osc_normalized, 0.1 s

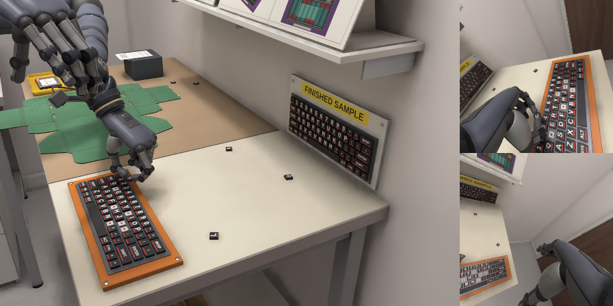R 516 35 313, 0 0 -100, 100 0 0, 96, tips 15 -12 123, 21 106 124, 4 106 125, -13 107 122, -28 104 102. L 476 230 40, -2 -13 -99, -100 9 1, 4, tips 18 -33 107, 18 -59 108, 6 -45 64, -10 -42 58, -22 -41 52. Base. Camera 891 -382 485, -29 83 -47, 95 32 0

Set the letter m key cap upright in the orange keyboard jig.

[0.000, 0.000, 0.000, 0.000, 0.000, 0.000, -1.00, 0.000, 0.000, 0.000, 0.000, 0.000, 0.000, 0.000, 0.000, 0.000, 0.000, 0.000, 0.000, 0.000, 0.000, 0.000, 0.021, -0.118, -0.004, -0.001, 0.001, 0.256, 1.00, 0.000, 0.000, 0.000, 0.000, 0.000, 0.000, 0.000, 0.000, 0.000, 0.000, 0.000, 0.000, 0.000, 0.000, 0.000, 0.000, 0.000, 0.000]
